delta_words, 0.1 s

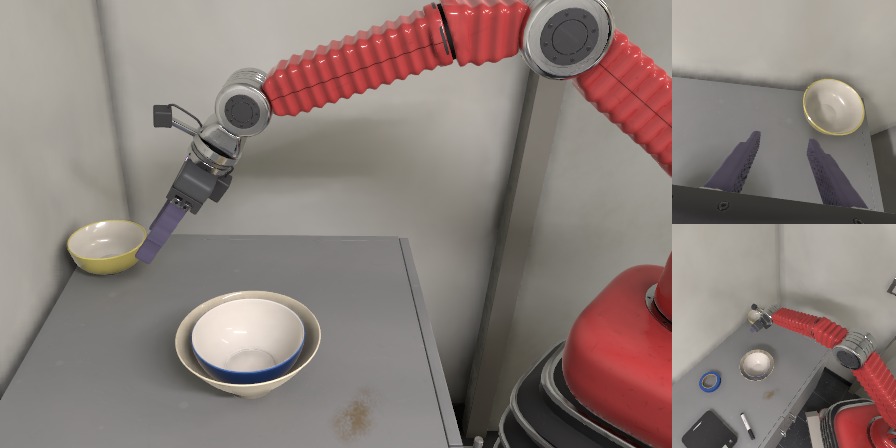R -262 506 801, -56 83 3, 2 -2 100, 66. Camera 626, 2 51 86, 100 -3 0

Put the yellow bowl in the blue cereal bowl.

R left 40 down 6 away 40 cw 3 tipleft 4
